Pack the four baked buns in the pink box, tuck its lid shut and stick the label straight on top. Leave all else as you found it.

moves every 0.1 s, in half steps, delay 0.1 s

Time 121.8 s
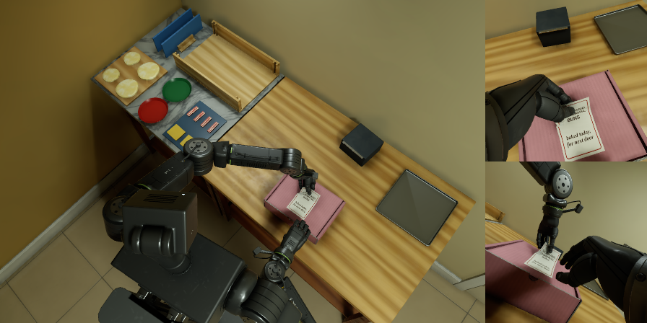C565 R526813340526575561554437556013t513526605i517552605m504553605r490553602l476555592e537787234 L541818373511581443452454425000t513467604i518458605m503457605r490462602l477460592e449762383

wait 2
R504500520e504510520
R510504543e502522537
R517508566498500499500e499534557
R520510578e496538567 L497498501
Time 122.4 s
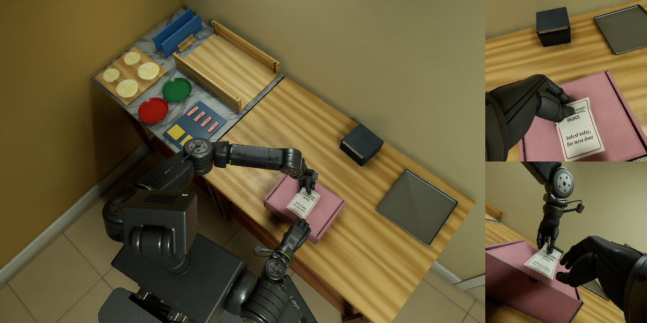C565 R526813343526575561554437556013t513526605i517552605m504553605r490553602l476555592e538789236 L541817373511582443452454425000t513467604i518459605m503457605r490462602l477460592e449762383

R520516578e494536568
R518524573e492532563
R513532555e490524548
R508536535e489518532
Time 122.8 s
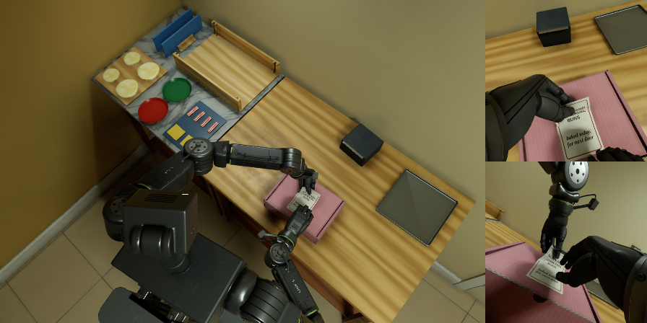C565 R530816356526576560553437556013t513526605i517552605m504553605r490553602l476555592e537795246 L541817374511581443452454425000t513467604i518458605m503457605r490462602l477460592e449762383

R503532517e489512517
R499526506e491508509
R497516501e496504505
Re498502504
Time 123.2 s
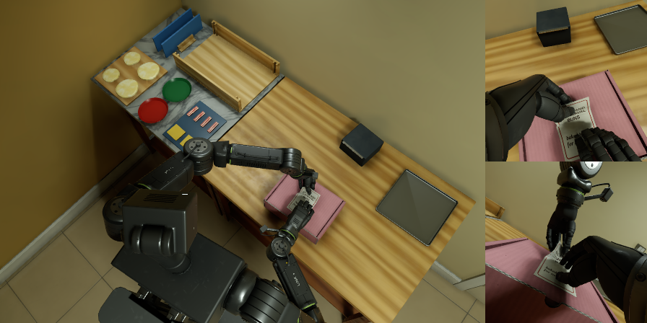C565 R531821360526576560553437556013t513527604i517552605m504553605r490553602l476555592e535797250 L541817374511582443452454425000t513467604i518458605m503457605r490462602l477460592e449762383

hold
Rt499496501
Rt499494501
hold
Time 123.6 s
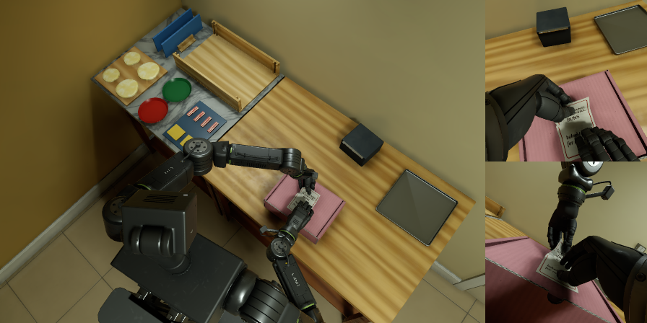C565 R531822360526576560553437556010t513530604i517552605m504553605r490553602l476555592e535797250 L541817373511582443452454425000t513467604i518458605m503457605r490462602l477460592e449762383

R498504499t499493501
R496508498t499492502
R495510497
Rt498490502
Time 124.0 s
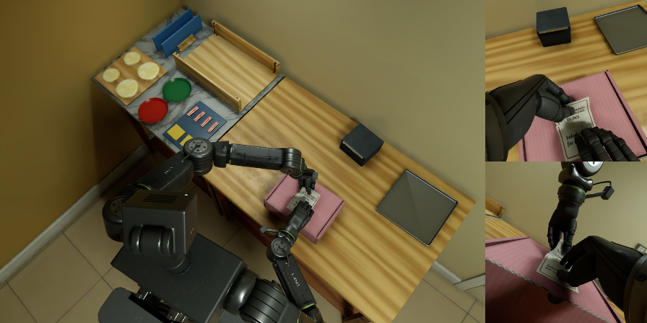C565 R531823360526576560553437556010t513530603i517552605m504553605r490553602l476555592e535797250 L541817373511581443452454425000t513467604i518458605m503457605r490462602l477460592e449762383

R496508498t498488503
Rt498486503
Rt498485503
Rt498483503
Rt498482503 Lt501495499i499505499m500501500
